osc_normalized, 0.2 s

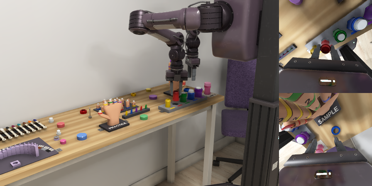R 459 -165 864, 0 0 -100, 86 -51 0, 60. L 367 75 842, 0 0 -100, -64 -77 0, 34. Base. Camera -686 1259 1364, 71 -63 -31, -66 -75 -1

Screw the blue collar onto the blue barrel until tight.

[0.154, -0.079, -0.088, 0.002, 0.007, 0.323, -0.09, 0.000, 0.000, 0.000, 0.000, 0.000, 0.000, 0.46, 0.000, 0.000, 0.000]
